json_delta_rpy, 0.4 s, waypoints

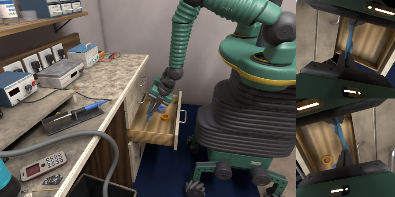R 518 42 160, 45 0 -90, 90 2 44, 3. L 516 154 161, 45 1 -89, -89 -1 -45, 8. Base. Camera 361 909 713, 18 -84 -52, -98 -20 -2

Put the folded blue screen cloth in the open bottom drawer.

{"right": {"position": {"x": 33.1, "y": 2.6, "z": -108.3}, "rotation": {"roll": 0.7, "pitch": -7.4, "yaw": 0.0}, "grip": 0.04}, "left": {"position": {"x": 31.9, "y": 0.6, "z": -110.5}, "rotation": {"roll": 0.0, "pitch": -6.7, "yaw": 0.1}, "grip": 0.06}, "base": {"forward": 0.0, "left": -0.1, "turn_left": 0.0}}
